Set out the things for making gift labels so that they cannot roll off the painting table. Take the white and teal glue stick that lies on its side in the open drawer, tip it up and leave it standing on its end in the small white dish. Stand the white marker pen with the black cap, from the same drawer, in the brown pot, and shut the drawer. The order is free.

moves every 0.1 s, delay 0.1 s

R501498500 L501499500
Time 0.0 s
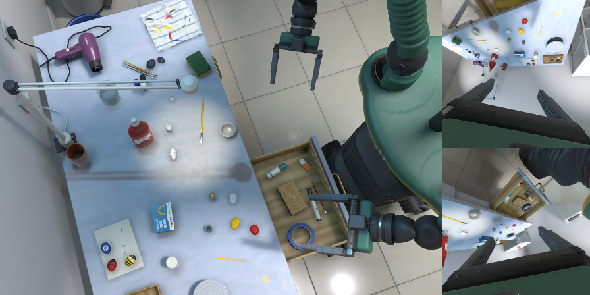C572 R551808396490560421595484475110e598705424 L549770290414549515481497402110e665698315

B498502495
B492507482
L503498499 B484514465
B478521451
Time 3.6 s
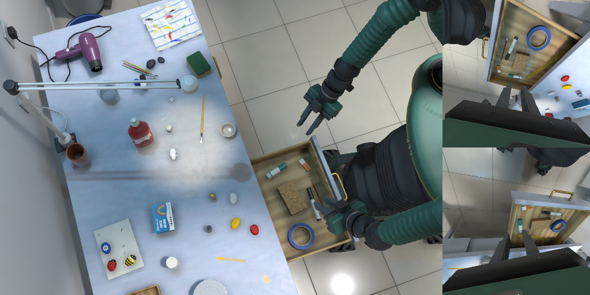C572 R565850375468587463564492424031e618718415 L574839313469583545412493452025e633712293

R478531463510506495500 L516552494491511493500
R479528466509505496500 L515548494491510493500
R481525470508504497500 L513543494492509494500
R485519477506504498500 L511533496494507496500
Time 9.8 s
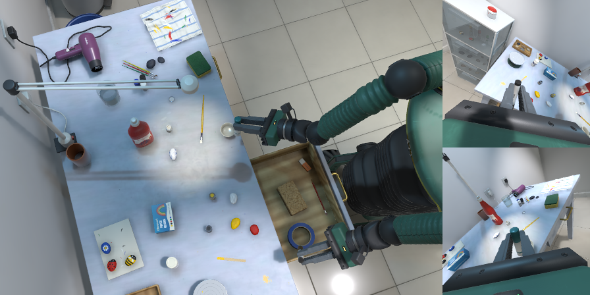C572 R509836378412541526536522591020e607740370 L553821270421558479459476588014e639711282

R486502506517483504500 L488472485484514511500e505502484
R490506505512488503500 L489474487486513510500
R494509503507492502500 L491478489488511509500
R498509502504496501500 L494483492491508507500
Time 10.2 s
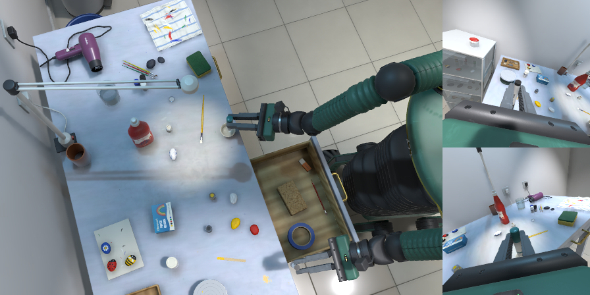C572 R503838380406532514515502599020e604746371 L547811264410542485480493598014e642711277

R500508501 L496487495494506505500
hold
R501500501
L501498501
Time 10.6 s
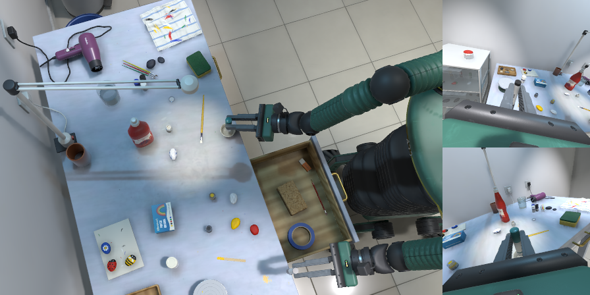C572 R502841380406531513513500599020e602750371 L546807262407536488487499599014e643712274

L501498501499500500500
hold
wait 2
R501500501500500501500
R501503501
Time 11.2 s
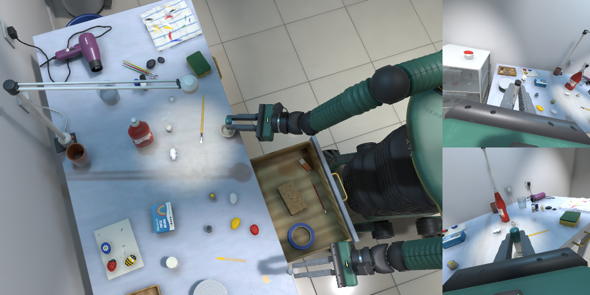C572 R502841380406531513513500599020e602750371 L546807262407535488487500599014e643712274

R501504500
R501503500
R501504501499499500500
R501504501
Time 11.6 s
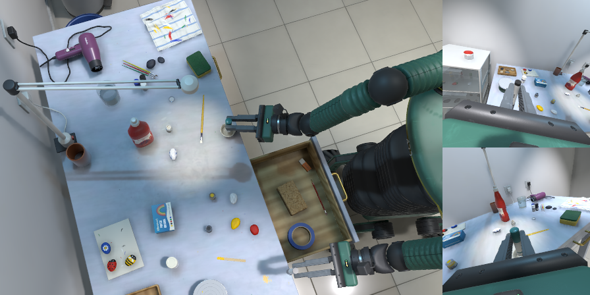C572 R502843380406531513513500599020e601752371 L546807262407536488487500599014e643712274

R501504501
R501504501
R500504501
R500503501
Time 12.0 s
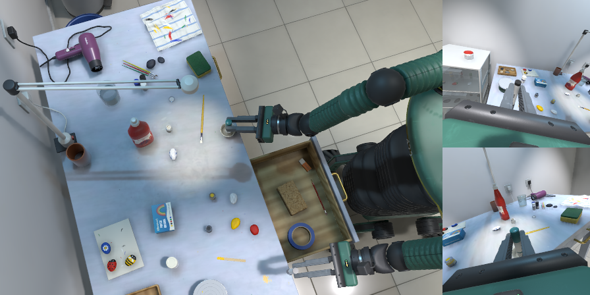C572 R502845380406531512512500599020e601754371 L546807262407536488487500599014e643712274

R501504501
R501504501
R501504501
R501503501
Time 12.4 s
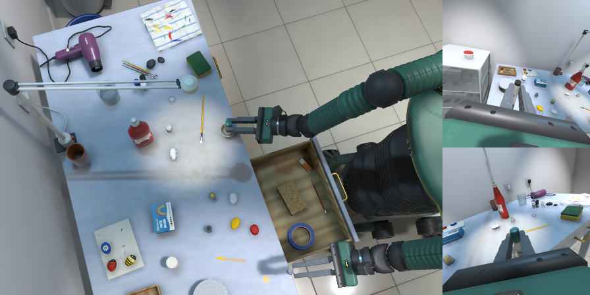C572 R502848380406531512512500599020e600756371 L546807262407536488487500599014e643712274

R501503501
R501504501
R501498501
hold
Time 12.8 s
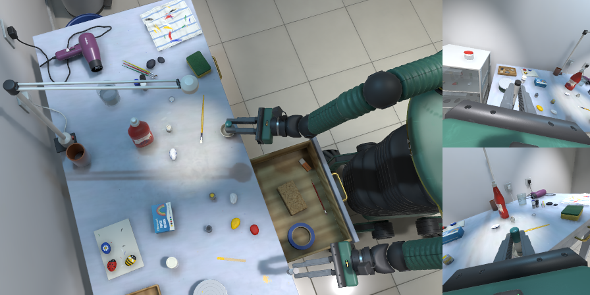C572 R502849380405530512512500599020e599757371 L546807262407535488487500599014e643712274

hold
hold
hold
hold
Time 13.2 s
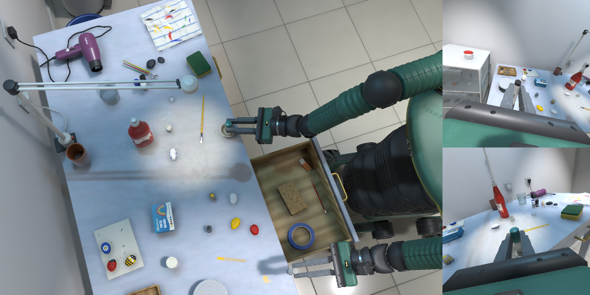C572 R502849380406531512512500599020e600756371 L546807262407536488487500599014e643712274

R501499501500500501523
hold
hold
hold
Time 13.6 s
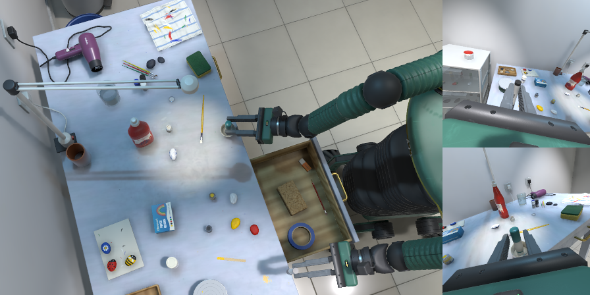C572 R502849380405530512512500599043e600757371 L546807262407536488487500599014e643712274

R503497500
R510495500
R519494499499500499500
R529494499498501498500
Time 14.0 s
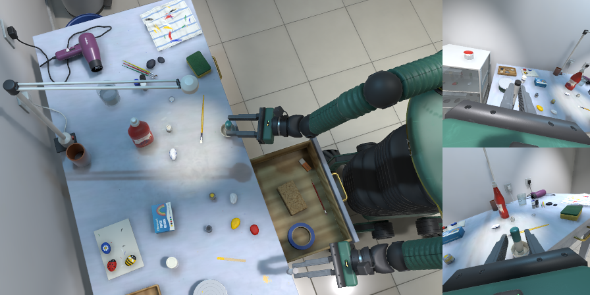C572 R504848380405530512512500599043e600756370 L546807262407536488487500599014e643712274

R537497501495502496500
R543504504491503493500
R547511508486504490500
R550518511483505487500
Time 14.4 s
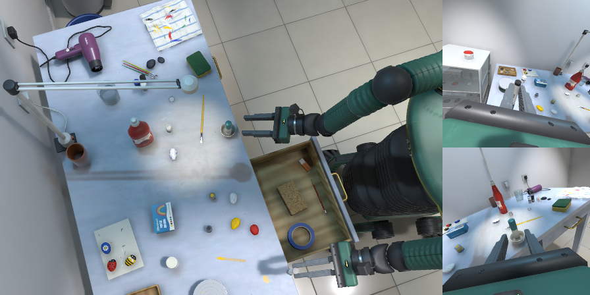C572 R519848380408537511515507599043e603747371 L546807262407535488487500599014e643712274

R552523513481506485500
R553525514479506483500
R553526514478506483500
R553526513478506483500
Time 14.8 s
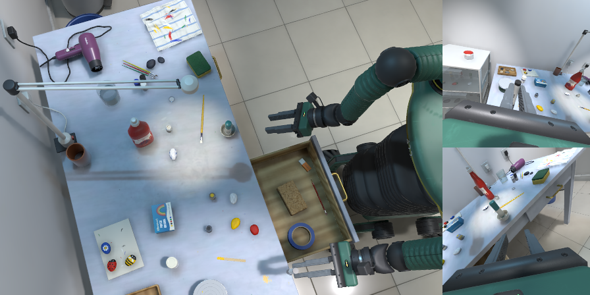C572 R540857384418557506526528592043e603740380 L546807262407535488487500599014e643712274

R554526513479506483500
R554525512479506483500
R555525511478505482500
R554524511478505483500
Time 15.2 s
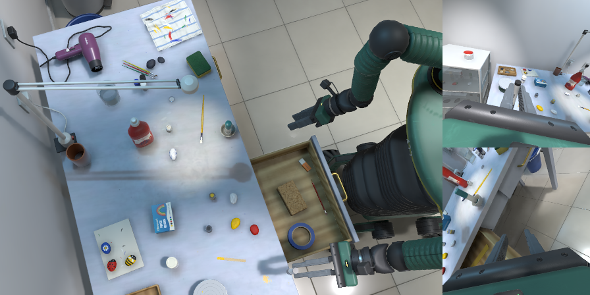C572 R562868390434575492543546578043e600739398 L546807262407536488487500599014e643712274

R552522508479505484500
R547521503482505485500
R538519494485504488500
R527518484490502492500
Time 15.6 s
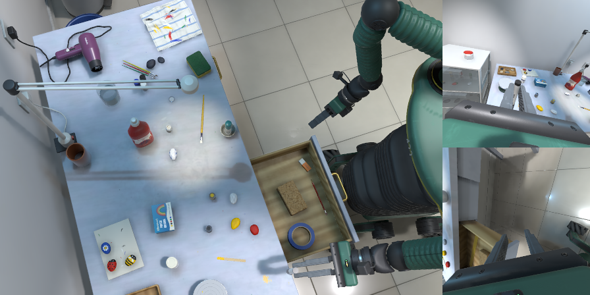C572 R583878393451583474560554559043e599746422 L546807262407536488487500599014e643712274

R517516476494501495500e491524496
R510514472e488522482
R506511473e489518479
R504507479e492512482
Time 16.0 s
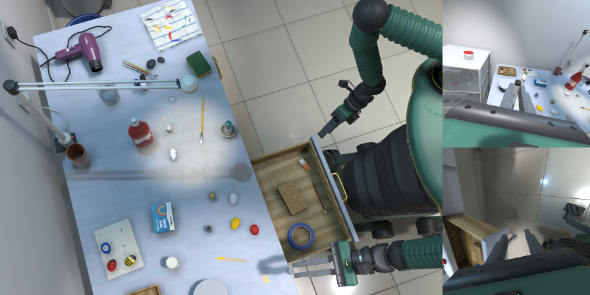C572 R591885384457584466566555552043e596756423 L546807262407536488487500599014e643712274

R500504487
R495501493
R489499495
R482498494
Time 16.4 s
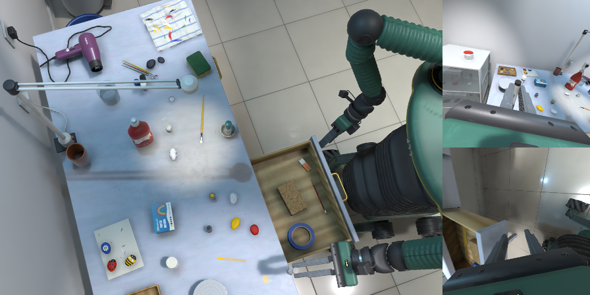C572 R591888377457584466566555552043e594759417 L546807262407536488487500599014e643712274

R474498491
R465498489
R461498488
R459498487
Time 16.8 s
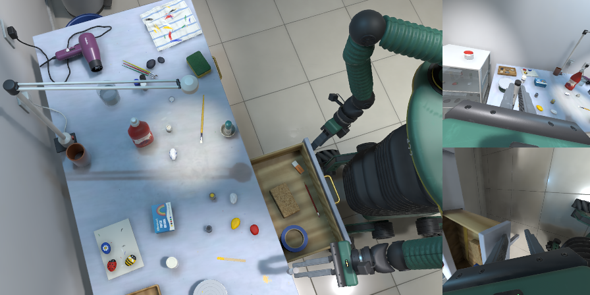C572 R581888373457584466566554552043e594756415 L546807262407536488487500599014e643712274

R458498487
R458497487
R458497487
R458497487
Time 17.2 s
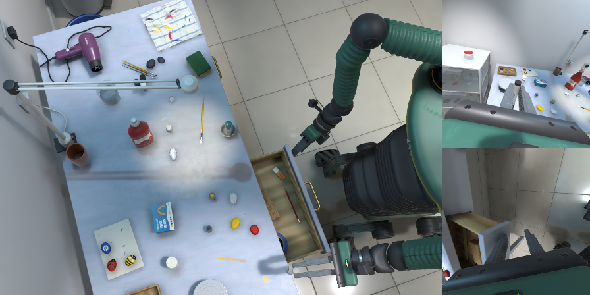C572 R563888368458584467566554552043e594755411 L546807262407536488487500599014e643712274

R459497487
R462497488
R465498489
R469498490
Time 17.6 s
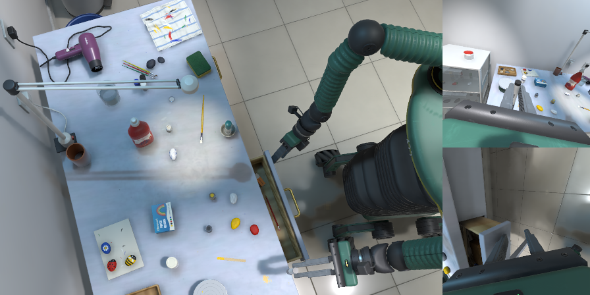C572 R546888362458584467566554552043e593757408 L546807262407536488487500599014e643712274

R473498491
R477497493
R480497494
R484498495
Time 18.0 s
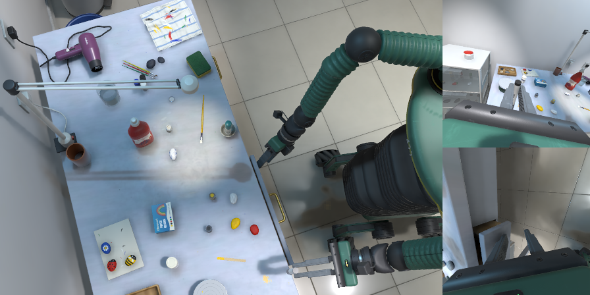C572 R534888358458584467566554552043e592761405 L546807262407536488487500599014e643712274

R487498496
R491498497
R494498499
hold
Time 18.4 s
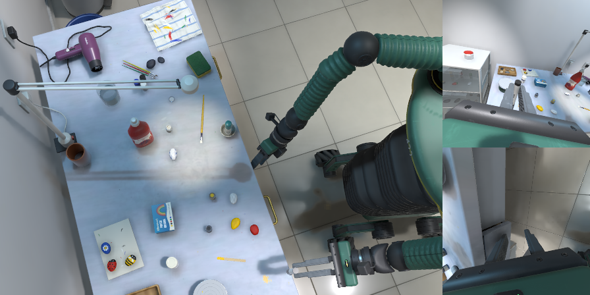C572 R528888356457584467566554552043e592764404 L546807262407536488487500599014e643712274

hold
hold
R499498500
R498498499
R497498499
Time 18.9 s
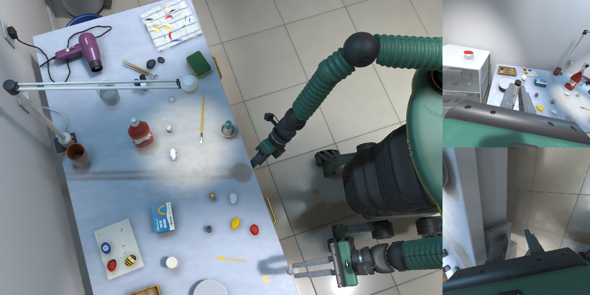C572 R527888356457584466566554552043e591765404 L546807262407536488487500599014e643712274

R496498499
R495498499
R496498499
R494499498
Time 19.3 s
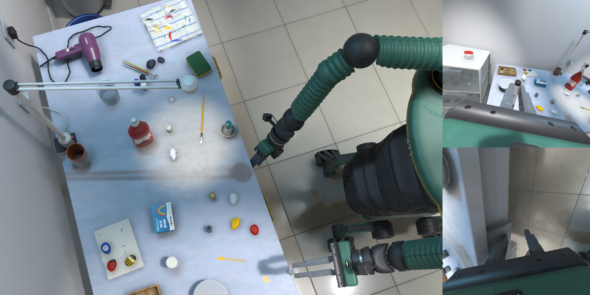C572 R526887355457584467566554552042e591765403 L546807262407535488487500599014e643712274

R500499500500500500500
hold
hold
hold
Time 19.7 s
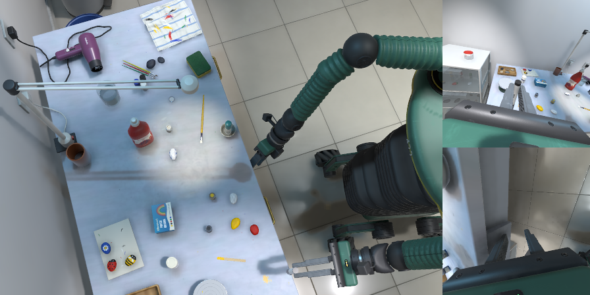C572 R526887356458584467566554552043e591765403 L546807262407536488487500599014e643712274

hold
hold
R510495504499501501500
R521491508
R528481515
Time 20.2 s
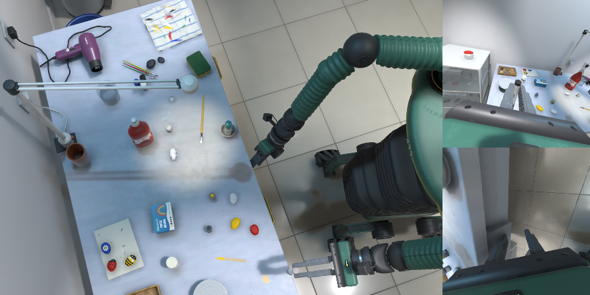C572 R527887356457584466566555552043e592764404 L546807262407536488487500599014e643712274

R528471520
R523461525
R519455527
R516452529
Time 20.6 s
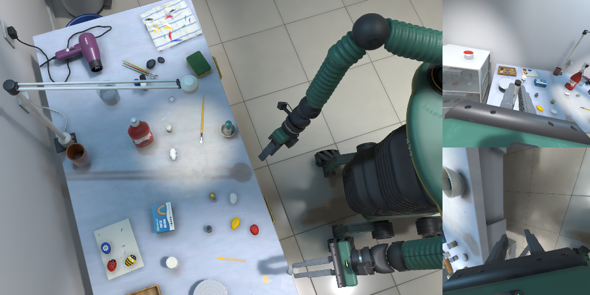C572 R538876364456583466566555551043e596750411 L546807262407535488487500599014e643712274

R515451529
R515451529
R515453527
R513459524
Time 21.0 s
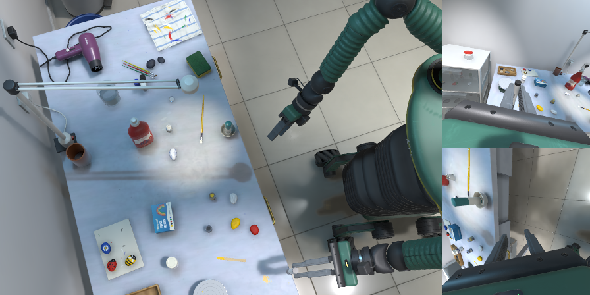C572 R544856376456583467566555551043e607732423 L546807262407535488487500599014e643712274

R510468519
R506482511
R503493504
hold
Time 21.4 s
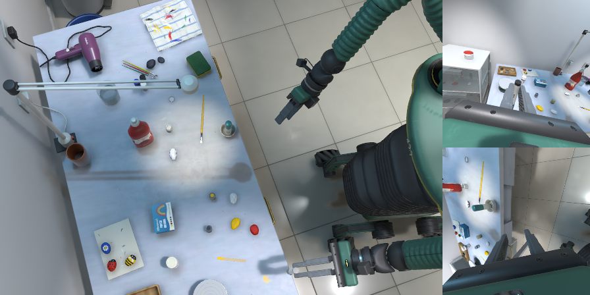C572 R548843384456584467566555551043e618723430 L546807262407535488487500599014e643712274

hold
hold
B506501494
B516501485
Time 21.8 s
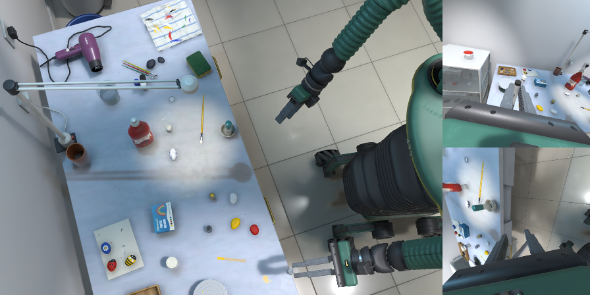C572 R548843384457584466566555551043e619723431 L546807262407536488487500599014e643712274

B528502474
B538503465
B547503456
B554503448
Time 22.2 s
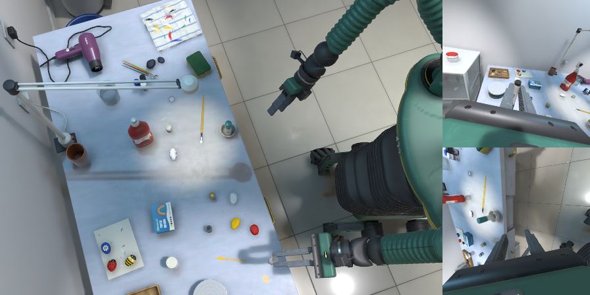C572 R540843392454583470569555546043e613723434 L529807271407535495495500600014e626712276

B560503443
B564503440
B565503438
B565503438
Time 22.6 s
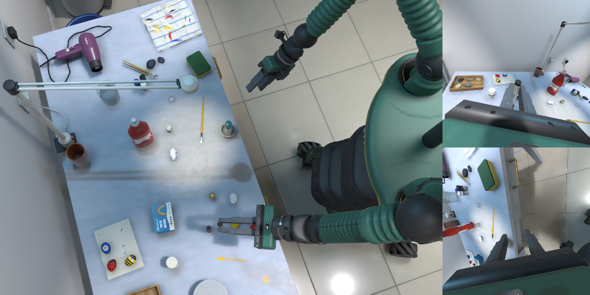C572 R523843414450584478576555534043e602723443 L491807296407536511511500599014e588712285

B562503441
B557502446
B550502452
B543503460
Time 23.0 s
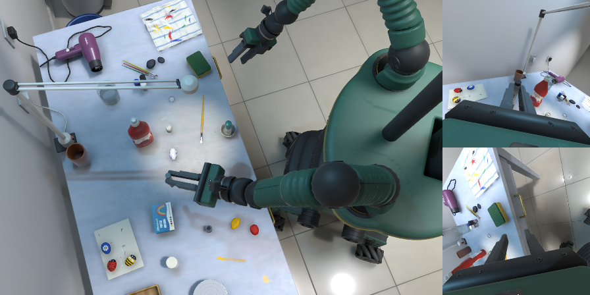C572 R509843440447584487581555520043e593723454 L457807330411536527529500596014e551712302

B533503469
B522502479
B510501489
hold
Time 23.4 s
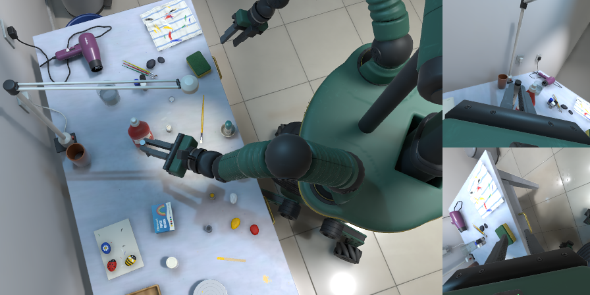C572 R503843455446584492583555512043e588723461 L440807351414536536538500592014e531712313

R502497499
hold
hold
hold
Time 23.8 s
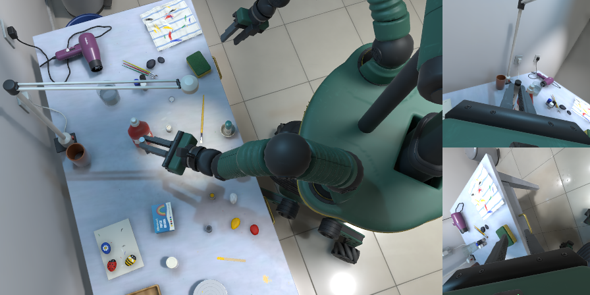C572 R504843456445583493583555511043e588723461 L441807352414535536539500592014e531712314

hold
hold
L493499500
L482501501
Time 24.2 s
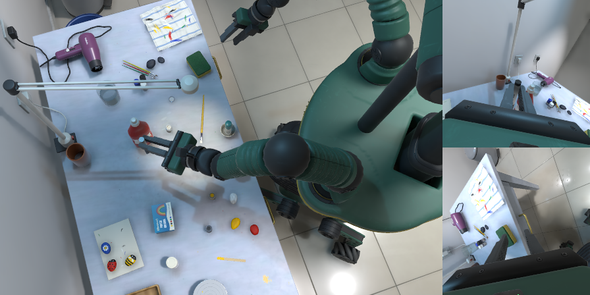C572 R504843456446584493583555511043e588723461 L441807352414535536539500592014e531712314

L471502502
L462503502
L455504502
L451504502
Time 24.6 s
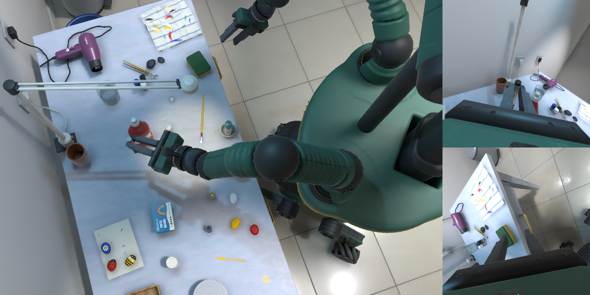C572 R504843456446584493583555511043e588723461 L429808353414535536539500592014e525716313

L450504503
L449504503
L449504503
L450504503
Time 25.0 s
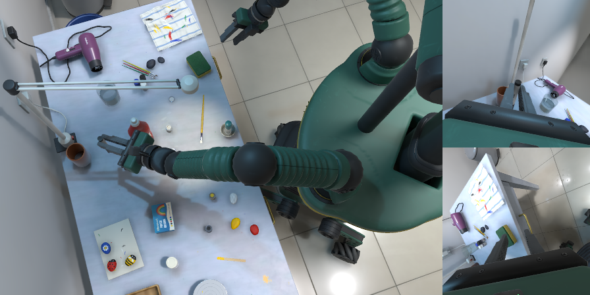C572 R504843456446584493583555511043e588723461 L407811354414536537539500592014e514727313

L453503503
L458502503
L468501502500499501500
L478500501
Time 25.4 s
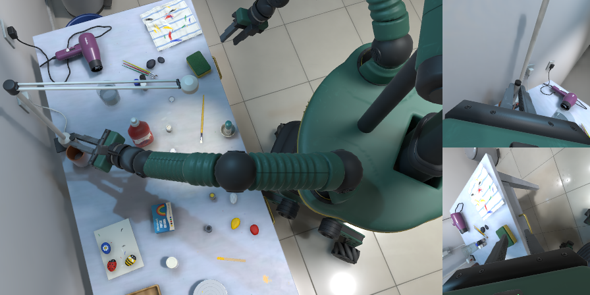C572 R503843456446584493583555511043e588723461 L387813356414536537539500592014e505741313

L489498501
L498498500
hold
hold
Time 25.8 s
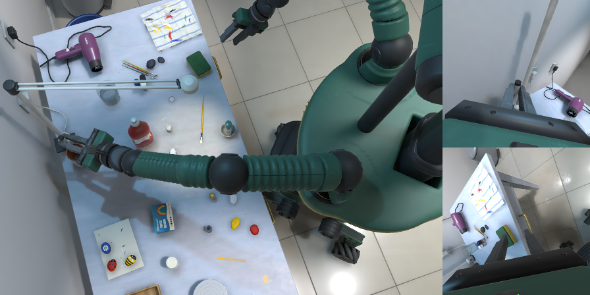C572 R503843456446584493583555511043e588723461 L380814356414535536538500592014e503747313

L501498500
hold
L501500500
L501504500
L501509500
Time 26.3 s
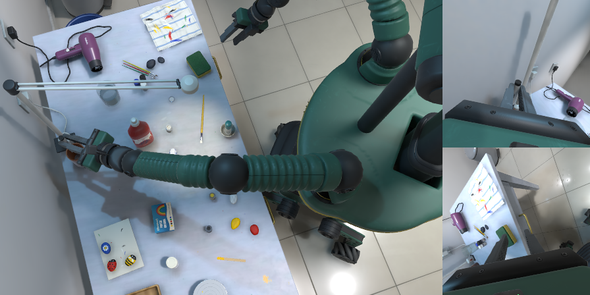C572 R503843456446584493583555511043e588723461 L380815356414535536538500592014e503747313

L501515500
L501519500499500499500
L501522500
L501523500500500500500
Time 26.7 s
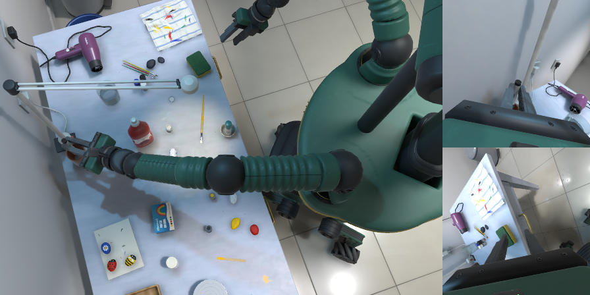C572 R503843456446584493583555511043e588723461 L380822356414536536538500592014e501751314

L501524500
L501523500
L501520500
L502515500
